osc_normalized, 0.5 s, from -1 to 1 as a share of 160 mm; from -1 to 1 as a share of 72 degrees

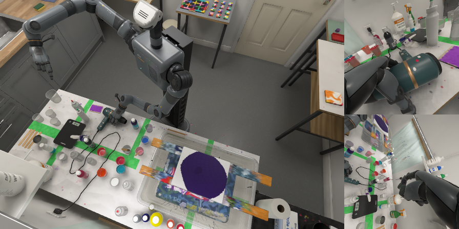R 571 -372 546, 37 -2 -93, 22 97 7, 0, tips 36 77 94, 29 110 121, 6 40 65, -13 37 59. L 404 -170 22, 14 -26 -95, -95 -30 -6, 96, tips 17 15 121, 29 -106 124, 6 -107 125, -18 -106 121. Base. Camera 539 622 1365, -32 -32 -89, -72 69 1

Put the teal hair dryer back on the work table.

[0.000, 0.000, 0.000, 0.000, 0.000, 0.000, 1.00, 0.000, 0.000, 0.000, 0.000, 0.000, 0.000, 0.000, 0.000, 0.000, 0.000, 0.000, 0.000, -0.013, 0.028, 0.096, 0.000, 0.000, 0.000, -1.00, -0.001, -0.013, 0.007, 0.000, 0.000, 0.000, 0.000, 0.000, 0.000, 0.000, 0.000, 0.000, 0.000, 0.000, 0.000]
